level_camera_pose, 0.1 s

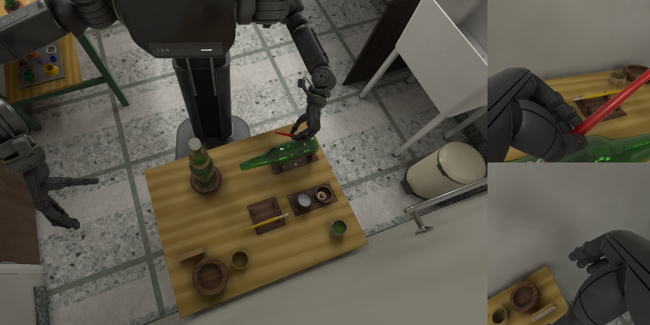R -314 576 133, 75 65 -8, -39 34 -85, 81, tips 13 -10 103, 18 89 104, 3 90 105, -11 90 102, -24 88 86. L 188 841 427, -63 70 -35, -33 17 93, 6, tips 12 -27 105, 17 -46 106, 3 -46 105, -11 -45 102, -23 -42 91. Base. Camera 998, 2 93 36, 100 -2 0
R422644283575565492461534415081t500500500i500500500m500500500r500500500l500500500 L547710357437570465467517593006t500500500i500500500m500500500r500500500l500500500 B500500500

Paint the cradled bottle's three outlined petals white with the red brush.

R421644283 L544710356437570465467517593000t500488496i500508497m500502499r501502499
